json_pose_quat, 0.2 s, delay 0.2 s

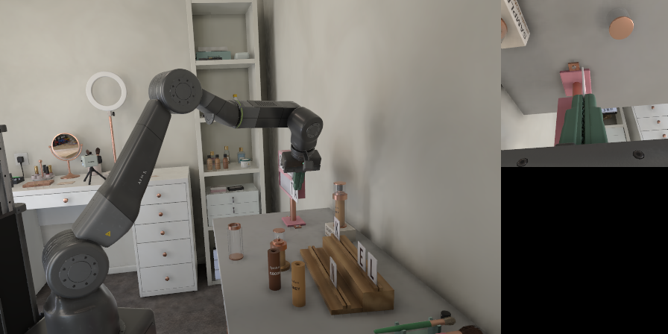R 526 465 178, -13 44 -89, -96 -29 0, 1. Base. Camera 552 -657 457, -15 97 -19, 99 14 -5
{"arm": {"position": [0.526, 0.465, 0.178], "rotation": [0.139, -0.780, 0.581, 0.189], "gripper": 0.001}, "base": [0.000, 0.000, 0.000]}

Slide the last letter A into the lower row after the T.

{"arm": {"position": [0.518, 0.492, 0.178], "gripper": 0.000}}
